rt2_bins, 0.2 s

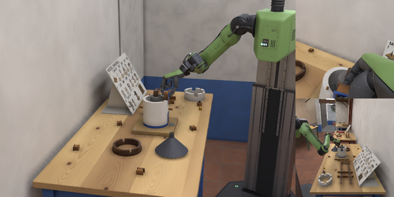R 454 -390 994, 36 -2 -93, 40 -90 17, 10, tips 16 29 124, 16 65 125, 6 45 63, -10 43 56. Base. Camera 2050 622 1643, -77 -54 -34, -58 82 0

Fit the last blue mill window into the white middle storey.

0 128 128 126 129 126 128 255 128 128 128 128 128 128 128 128 128 128 128 128 128 128 128
